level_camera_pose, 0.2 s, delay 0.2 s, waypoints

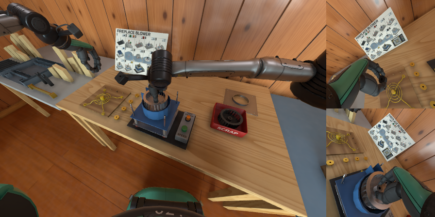R -36 325 341, 1 100 1, -16 -1 99, 8, tips 15 30 124, 15 61 126, 7 45 63, -10 42 57, -22 42 52. L -315 251 465, 0 100 2, -18 2 -98, 16, tips 16 -30 124, 24 -62 126, 6 -62 125, -10 -43 56, -22 -42 51. Base. Head 4 41. Camera 481, -1 75 66, 100 1 0
R491581335501600501484499599008t500500500i500500500m500500500r500500500l500500500 L421563366500600502482502402016t500500500i500500500m500500500r500500500l500500500 B500500500 E500500

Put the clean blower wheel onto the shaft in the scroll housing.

R491585335500600500485500599000t500508498i501491498r500499500 L421563366500600502482502402002t502483494i498510496m500508497r501501501
